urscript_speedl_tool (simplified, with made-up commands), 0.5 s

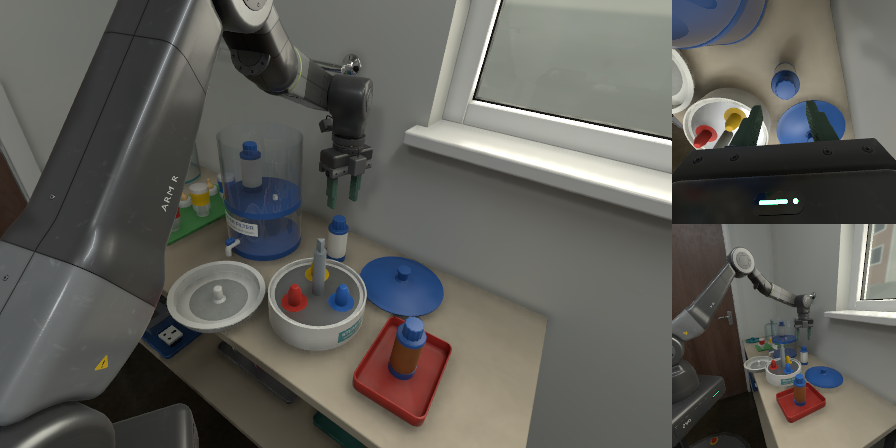R 44 378 673, 0 100 -1, 78 0 63, 54. Base. Camera 1297, 4 55 83, 100 -8 0

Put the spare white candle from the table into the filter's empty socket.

speedl(in_tool([0.015, 0.005, 0.017, 0.00, 0.00, -0.07]), a=5)
rq_move(130)
set_base([0.000, 0.000, 0.000])
